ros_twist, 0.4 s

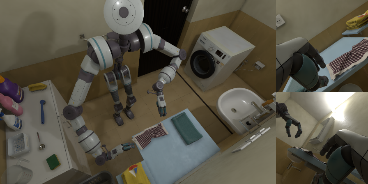R 607 -267 793, 27 85 -45, 13 43 89, 60, tips 21 18 153, 30 98 155, 5 99 154. L 527 111 890, 46 -16 -87, -83 26 -49, 24, tips 21 -36 153, 30 -80 154, 6 -81 154. Base. Camera 851 -450 2055, -45 36 -82, 55 83 6

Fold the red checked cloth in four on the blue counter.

right_twist: {linear: {x: 0.004, y: 0.055, z: 0.020}, angular: {x: -0.14, y: 0.05, z: 0.06}}
right_gripper: {position: 0.061}
right_thumb: {thumb_x: 0.000, thumb_y: 0.000, thumb_z: 0.000}
right_index: {index_x: 0.000, index_y: 0.000, index_z: 0.000}
right_middle: {middle_x: 0.000, middle_y: 0.000, middle_z: 0.000}
left_twist: {linear: {x: 0.000, y: 0.000, z: 0.000}, angular: {x: 0.00, y: 0.00, z: 0.00}}
left_gripper: {position: 0.024}
left_thumb: {thumb_x: 0.000, thumb_y: 0.000, thumb_z: 0.000}
left_index: {index_x: 0.000, index_y: 0.000, index_z: 0.000}
left_middle: {middle_x: 0.000, middle_y: 0.000, middle_z: 0.000}
cmd_vel: {linear: {x: 0.000, y: 0.000}, angular: {z: 0.000}}
